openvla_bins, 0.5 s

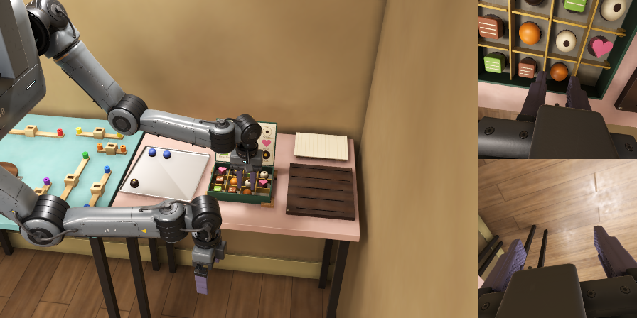R -77 290 1325, 0 78 62, -23 60 -76, 94. L 24 77 1632, 0 78 62, 99 8 -10, 30. Base. Camera 1131, 0 -78 -62

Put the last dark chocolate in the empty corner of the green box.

128 128 128 128 128 128 255 55 116 131 128 127 129 94 128 128 128
